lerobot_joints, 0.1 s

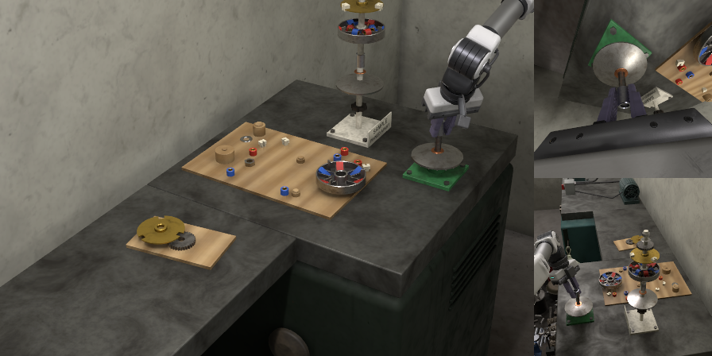R joints 75 112 -80 144 -88 93 -50, 566 -74 975, 21 -36 -91, 86 50 0, 20. Torso joints 620. Base. Camera 464 1569 1856, 25 -82 -52, -96 -27 -3
{"j1.pos": 75.3, "j2.pos": 112.4, "j3.pos": -80.3, "j4.pos": 144.0, "j5.pos": -88.2, "j6.pos": 93.1, "j7.pos": -50.3, "grip.pos": 18, "t1.pos": 620.2, "forward.pos": 0.0, "left.pos": 0.0, "turn_left.pos": 0.0}

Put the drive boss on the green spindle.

{"j1.pos": 75.0, "j2.pos": 112.1, "j3.pos": -81.3, "j4.pos": 144.3, "j5.pos": -89.1, "j6.pos": 92.8, "j7.pos": -49.8, "grip.pos": 14, "t1.pos": 620.2, "forward.pos": 0.0, "left.pos": 0.0, "turn_left.pos": 0.0}
